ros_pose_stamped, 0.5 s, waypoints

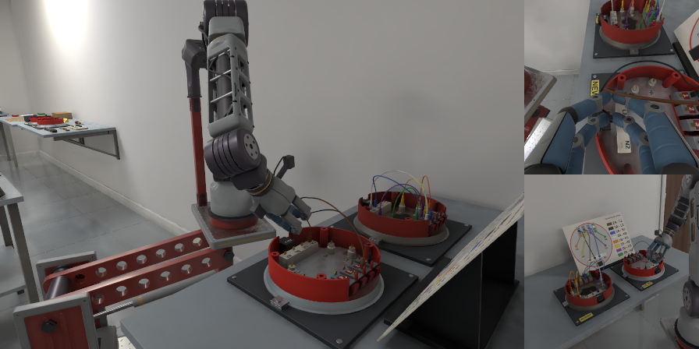R 345 -394 102, 63 26 -73, 37 -93 -2, 0, tips 18 -7 146, 18 8 146, -18 6 146, -18 -8 147. Base. Camera 23 -1037 414, 34 90 -27, 93 -36 -2
pose: {position: {x: 0.3453, y: -0.3945, z: 0.1023}, orientation: {x: -0.914, y: -0.173, z: -0.359, w: 0.076}}
gripper: {position: 0.0000}
thumb: {thumb_x: 0.0181, thumb_y: -0.0073, thumb_z: 0.1465}
index: {index_x: 0.0184, index_y: 0.0084, index_z: 0.1462}
middle: {middle_x: -0.0184, middle_y: 0.0061, middle_z: 0.1462}
ring: {ring_x: -0.0184, ring_y: -0.0084, ring_z: 0.1466}
base: {forward: 0.0000, left: 0.0000, turn_left: 0.000}

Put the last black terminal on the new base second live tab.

pose: {position: {x: 0.3606, y: -0.4032, z: 0.0880}, orientation: {x: -0.915, y: -0.169, z: -0.361, w: 0.058}}
gripper: {position: 0.0002}
thumb: {thumb_x: 0.0181, thumb_y: -0.0076, thumb_z: 0.1466}
index: {index_x: 0.0184, index_y: 0.0082, index_z: 0.1462}
middle: {middle_x: -0.0184, middle_y: -0.0453, middle_z: 0.0938}
ring: {ring_x: -0.0184, ring_y: 0.0446, ring_z: 0.0942}
